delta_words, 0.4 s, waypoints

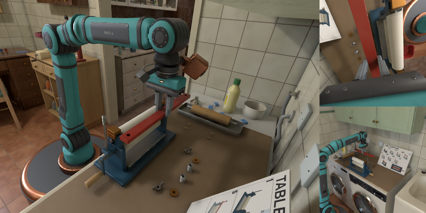R 30 276 463, 1 100 0, -82 0 58, 28. Base. Camera 510, 3 49 87, 100 -7 0

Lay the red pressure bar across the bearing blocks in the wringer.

R left 64 up 56 away 46 tipaway 0 close 27 B500499500
